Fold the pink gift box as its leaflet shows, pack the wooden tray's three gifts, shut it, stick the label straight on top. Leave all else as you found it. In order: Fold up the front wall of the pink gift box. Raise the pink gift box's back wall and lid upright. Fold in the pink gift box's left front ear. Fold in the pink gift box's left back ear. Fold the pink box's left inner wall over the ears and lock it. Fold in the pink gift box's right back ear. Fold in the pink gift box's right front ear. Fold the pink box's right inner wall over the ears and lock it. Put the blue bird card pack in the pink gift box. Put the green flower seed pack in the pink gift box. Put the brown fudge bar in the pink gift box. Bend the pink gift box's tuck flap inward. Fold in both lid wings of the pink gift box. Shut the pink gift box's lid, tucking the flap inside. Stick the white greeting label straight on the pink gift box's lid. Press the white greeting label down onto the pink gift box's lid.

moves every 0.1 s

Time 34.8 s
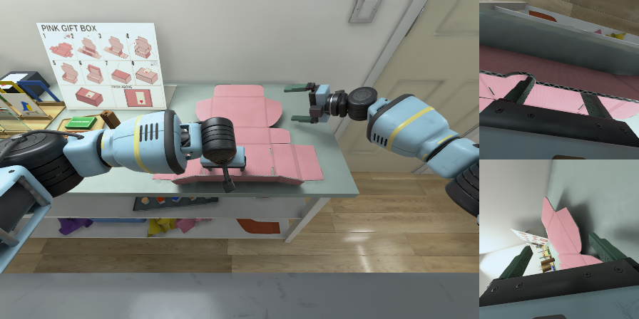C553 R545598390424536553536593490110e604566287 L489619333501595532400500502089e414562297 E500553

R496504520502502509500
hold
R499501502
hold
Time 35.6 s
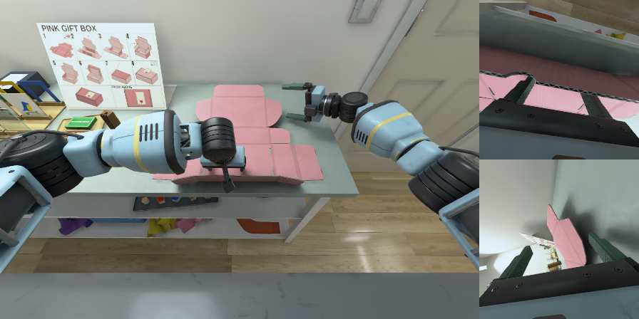C552 R543601396422529555529595491110e595570291 L489619333501595532400500502089e414562297 E500553

R477511509
R473506508
R469500506
R467496504
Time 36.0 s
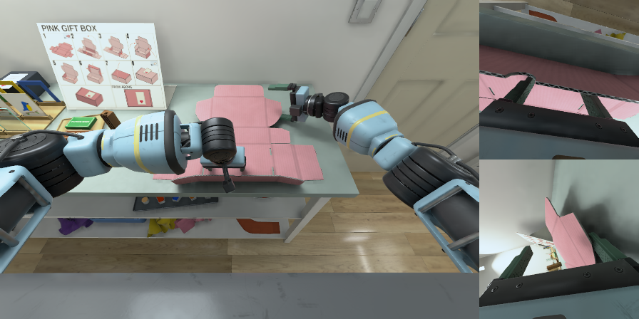C552 R531602399421529554529595490110e585571294 L489619333501595532400500502089e414562297 E500553

R469494502
R473493501501499499500
R482489498506494497500
R490487493510488494500
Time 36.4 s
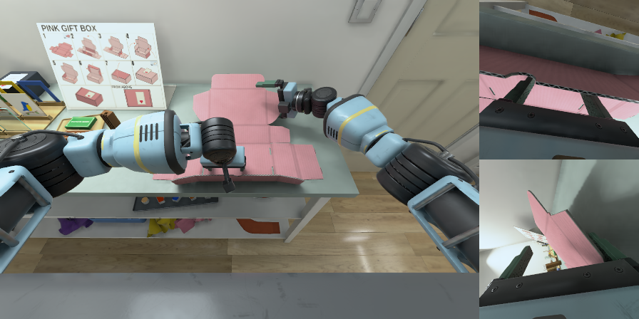C552 R521598398419529551533594498110e582570296 L489619333501595532400500502089e414562297 E500553

R495485490513485492500
R497484488514484491500
R499486486513484491500
R501487486513484491491
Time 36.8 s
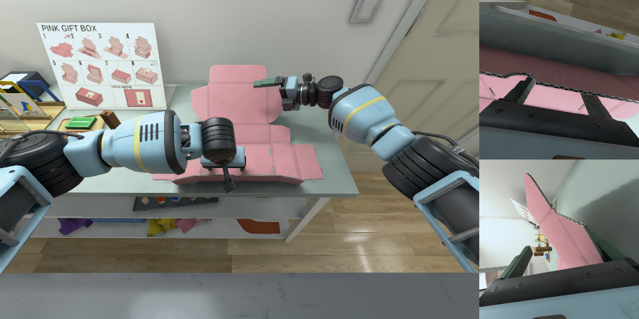C552 R520592391413532537542587525110e583566296 L489619333501595532400500502089e414562297 E500553

R502488488513484491500
R503488489513484491485e502485504
R503489489513485491500
R504488489513485491489
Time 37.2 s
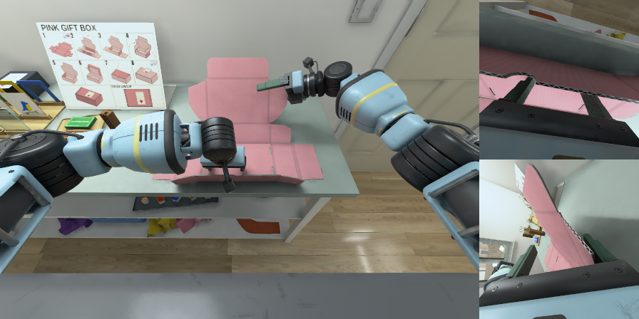C552 R521586386410538524545573551084e584561298 L489619333501595532400500502089e414562297 E500553

R503489488513484490500
R504489488513484490489
R504489487513485491500
R504490487513485491489
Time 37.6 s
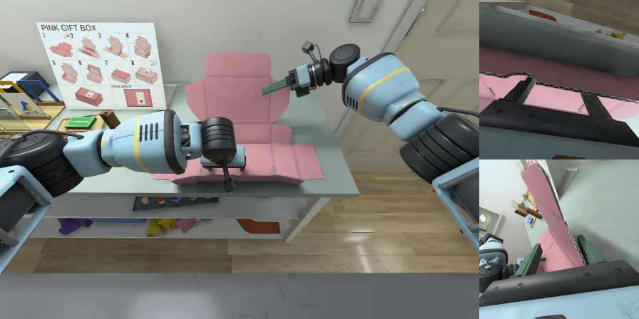C552 R522580380412547512539554574062e585556299 L489619333501595532400500502089e414562297 E500553

R504490486513484491500
R503491485513484491490
R503493485513485491500
R503495484513485491489e511488498
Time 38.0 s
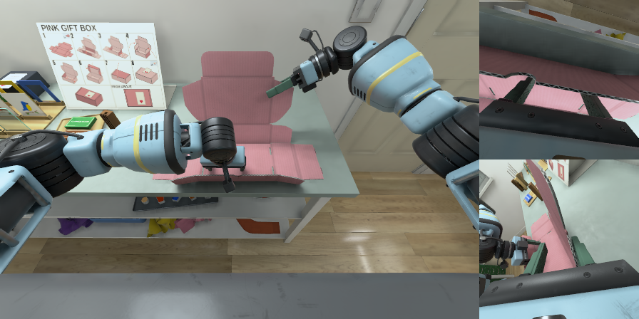C552 R523576373418557502525533591042e588552299 L489619333501595532400500502089e414562297 E500553

R503496483513485491500
R502497483513485491478
R500497486513485491500
R499496489512485491500
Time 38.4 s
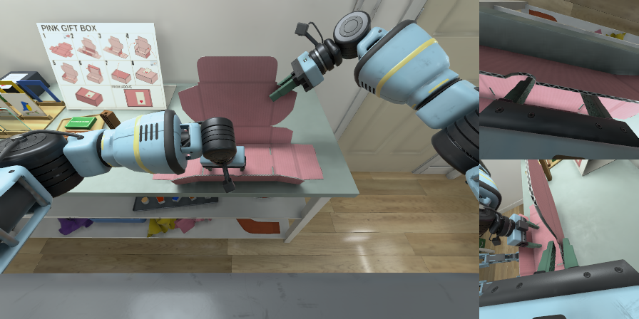C552 R523574366427568497507512599016e593547298 L489619333501595532400500502089e414562297 E500553

R500498494507491494500
R500500499502497498500
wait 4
R501502501
hold
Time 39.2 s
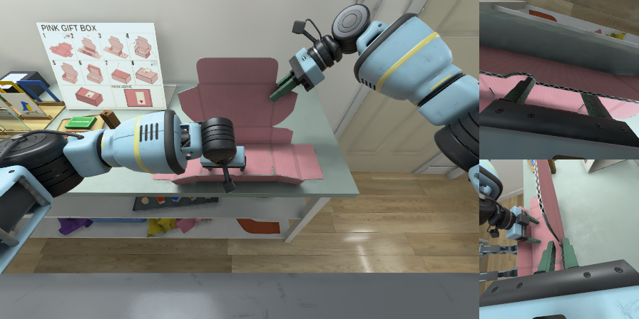C552 R523574365429571496502507600016e593546298 L489619333501595532400500502089e414562297 E500553

R501502502
hold
hold
hold
R496504500501499500500
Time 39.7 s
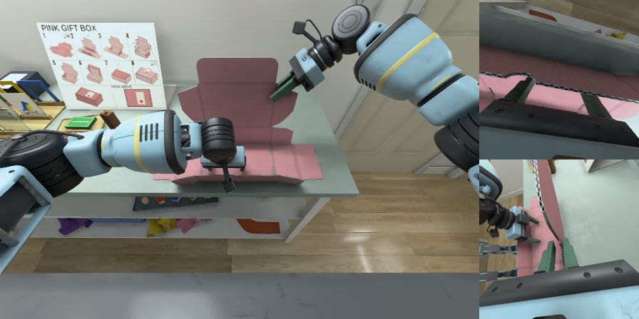C552 R523574365429571496502507600016e593546298 L489619333501595532400500502089e414562297 E500553

R492507499502499500500
R490508498502499500500
R491507499502499500500
R494504500
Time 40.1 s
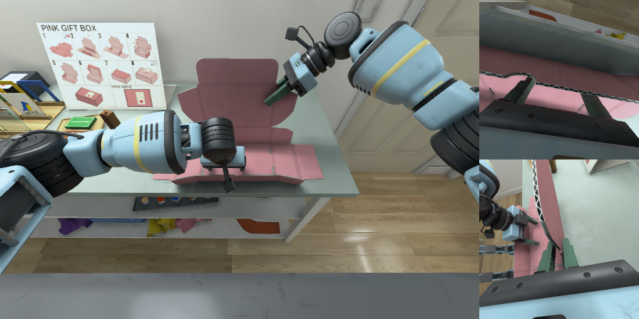C552 R519577364430571497500504600016e592548298 L489619333501595532400500502089e414562297 E500553

hold
R500501501
R500501501500500501484
hold
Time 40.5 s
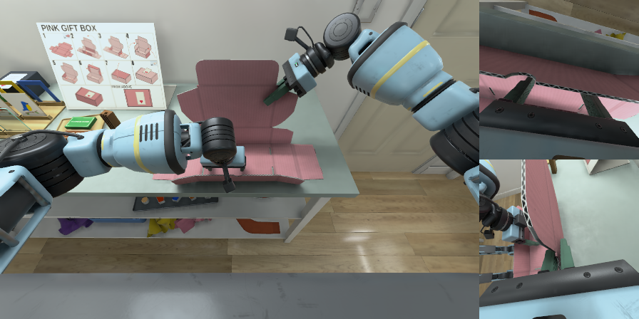C552 R519576364429570498500503600003e592548298 L489619333501595532400500502089e414562297 E500553

hold
hold
R501502500
R501503493501499500500
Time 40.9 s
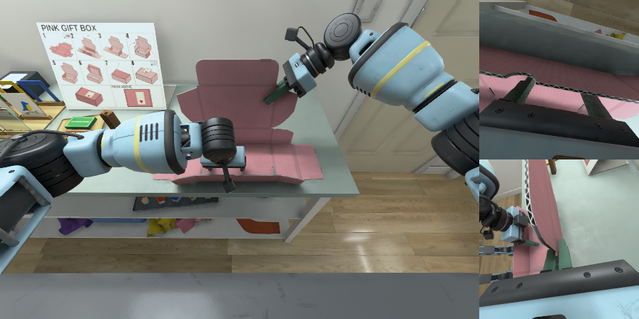C552 R519576363429570499501502600002e593548297 L490619333501595532400500502089e414562297 E500553

R501503485504499500500
R501505479505499500500e525503488
R501508477505499500500e525503487
R501511476504499500500
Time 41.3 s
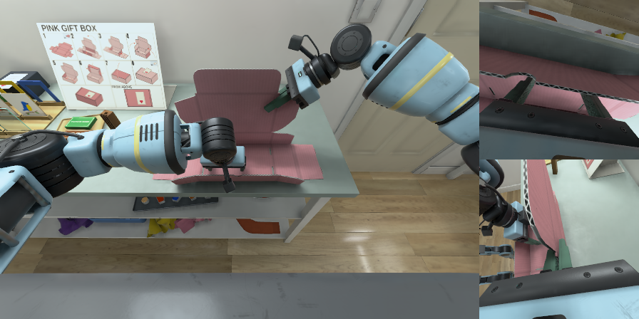C552 R519577355429570508502491600002e603549292 L489619333501595532400500502089e414562297 E500553

R501513476504498500500
R501516477504498500500
R501519478503498500500
R501522480501498500500
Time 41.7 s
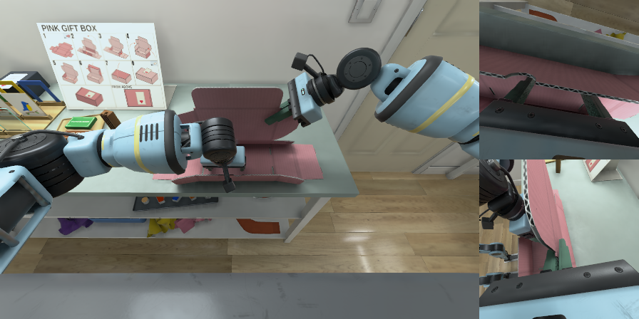C552 R519580346429569516502480598002e612552286 L490619334501595533400500502089e414562297 E500553

R501525483500498500500
R501526487
R501525492498499500500
R501517499e499503500
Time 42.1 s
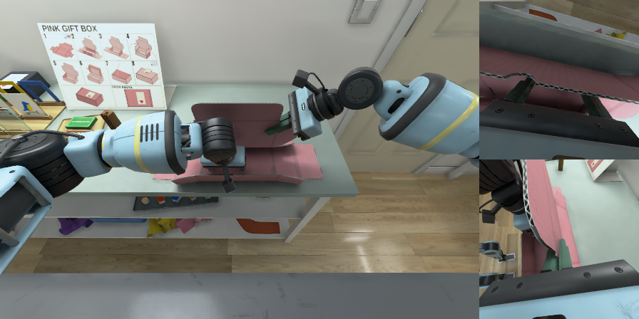C552 R519584342429568520502474597002e616554283 L490619334501594533400500502089e414562298 E500553

R501507507493498500500
R501498516490498499500
R501492522490499500500
R501491526491499500500
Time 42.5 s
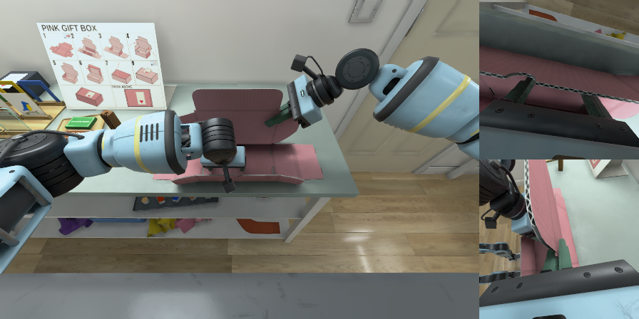C552 R519580347429570510501486599002e612552287 L490619333501595533400500502089e414562297 E500553

R501492528491499500500
R501495529491500500500
R501498529491500499500 L501514499
R501502527492500500500 L500505499
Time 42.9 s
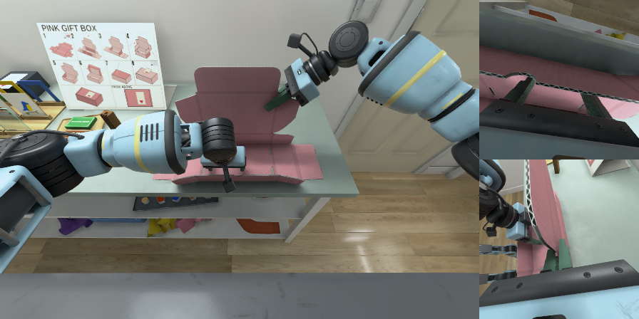C552 R519577358429570500500500600002e601550294 L490619333501595532400500502089e414562297 E500553

R501505523494500500500 L499493498497500500500e498493502
R501506514 L498474498497500500500e495484503
R501507505500500499500 L497457500498499499500e495477504
L495455499498499499500e493477502
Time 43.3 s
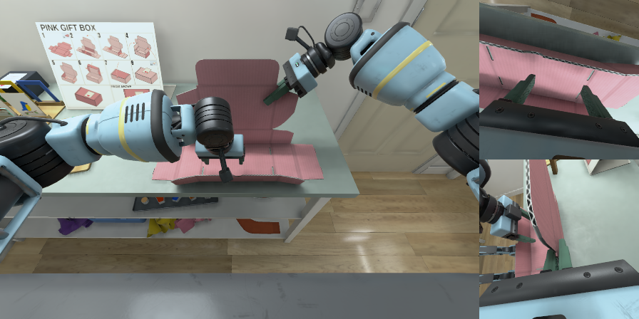C553 R519576362429570497500504600002e593548297 L488606332501596529400501501089e413556298 E500553

L492462496498500498460e490481500
L486475488498500494460
L478488481499500490460
L471496475499500487460
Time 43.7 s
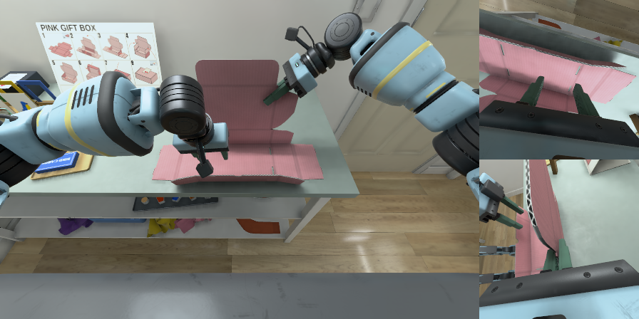C553 R519576362429570497501504600002e593548297 L481596326512595528401512501051e402552295 E500553

L467499471499500484460
L466500469499500483460
L467501469500500484471
L470506474500500487500
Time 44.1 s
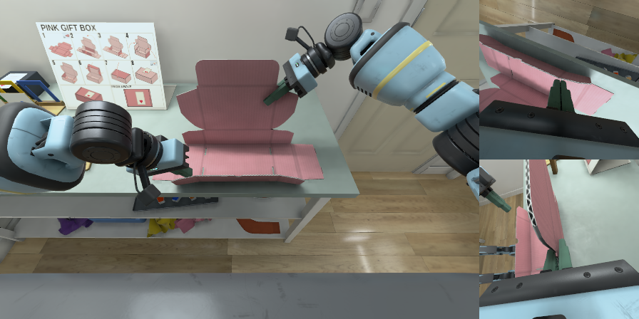C553 R519576362429570497500504600002e594548297 L466596313534590528406535501000e377556276 E500553

L475514481499500490500
L482528492499500494500e478504468
L487538500499500497500e490508480
L492537503e496510489
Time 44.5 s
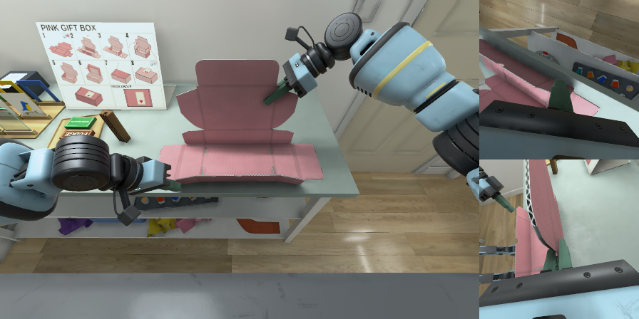C553 R519576362429570497500504600002e593548297 L459608309541587527410543500000e367558261 E500553

L494529503
L497515502
L499505501
hold
hold
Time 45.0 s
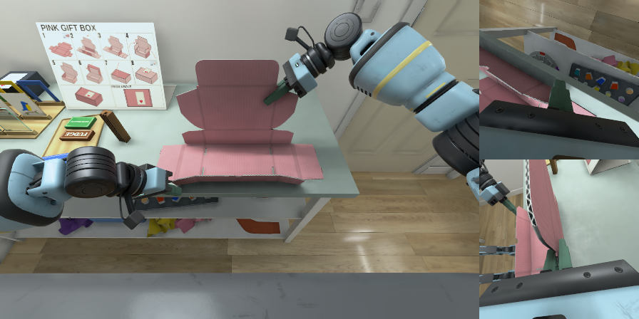C553 R519576362429570497500504600002e593548297 L458614310541587527410543500000e366561259 E500553

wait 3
L501501501
hold
hold
L500500501
hold
L499498507501500500500
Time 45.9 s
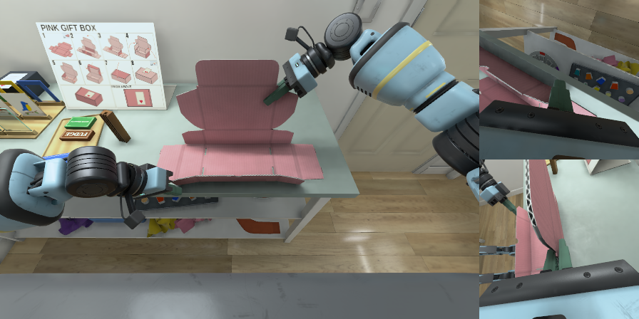C553 R519576362429570497500504600002e593548297 L458614310541587527410543500000e366561260 E500553

L496495517501499500500
L495493523
L497494522
L501494523498501500500
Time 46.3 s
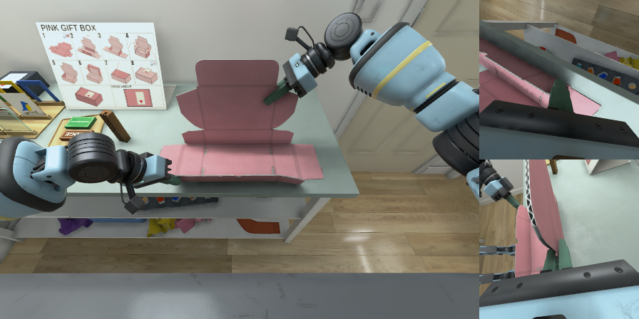C553 R519576362429570498501504600002e593548297 L456612318541587528410543500000e368560262 E500553

L505494527494503501500
L513493529490505500500
L522493527488506500500
L526494520490505500500e531498534
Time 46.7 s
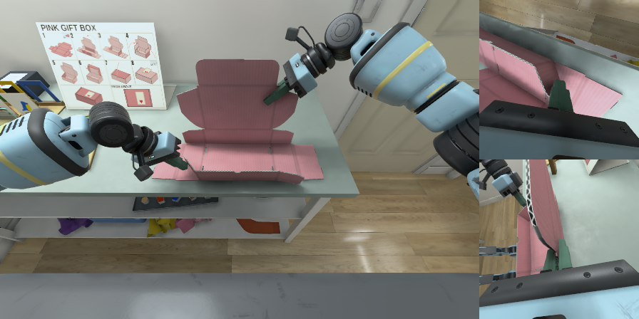C553 R519576363429570498501504600002e594548297 L461609329542590513409542500000e377561274 E500553

L527496512493503500500
L527498505496501500500
L528501499
L526502494500500500500
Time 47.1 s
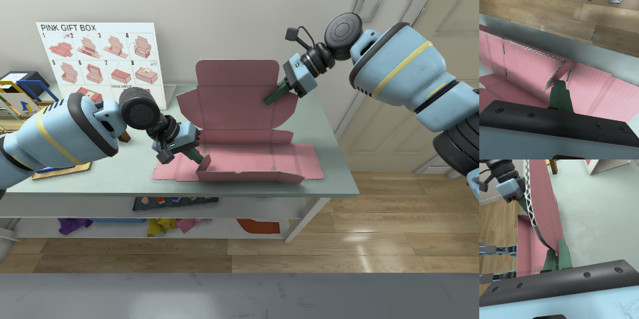C553 R519576362429570497500504600002e594548297 L473608332542590506409542500000e387561283 E500553

L522503490
L517504487
L515505485
L511505487
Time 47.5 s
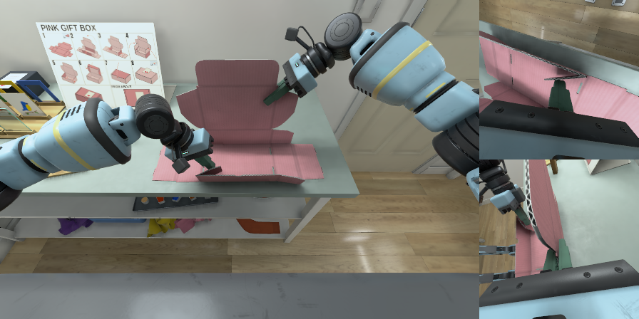C553 R519576362429570497500504600002e593548297 L481609326542590506409542500000e390563285 E500553

L505503493
L497500503
L489497513
L478495519e491491497
